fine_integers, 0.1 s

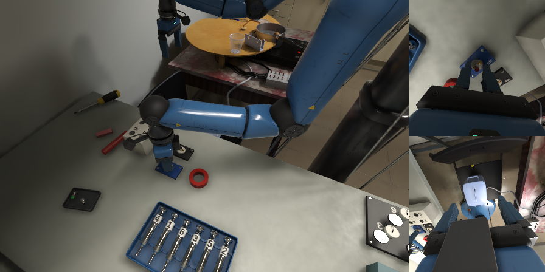R 644 -80 176, 0 0 -100, 0 -100 0, 94. L 419 352 41, -1 0 -100, 55 -83 0, 29. Base. Camera 157 644 606, 27 -59 -76, -91 -42 0
64351,-7962,17612,31414,1,-7,9400,41910,35224,4058,-30053,-9085,90,2853,0,0,0

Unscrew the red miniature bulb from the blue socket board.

64337,-7969,17618,31415,1,-3,9400,41943,35205,4133,-30055,-9079,82,2553,-12,-8,-3
